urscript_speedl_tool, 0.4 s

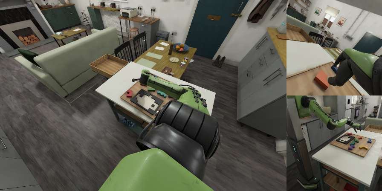R 6 568 640, 0 93 36, 9 -36 93, 24, tips 15 19 124, 15 73 125, 6 44 74, -10 40 66. Base. Head -53 52. Camera 695, 0 78 62, 100 0 0

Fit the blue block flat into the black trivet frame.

speedl(in_tool([-0.070, 0.215, 0.070, 0.34, -0.27, 0.77]), a=5)
rq_move(192)
set_thumb([0.000, 0.000, 0.000])
set_index([0.000, 0.000, 0.000])
set_middle([0.000, 0.000, 0.000])
set_ring([0.000, 0.000, 0.000])
set_base([0.000, 0.000, 0.000])
set_head([0.00, 0.00])
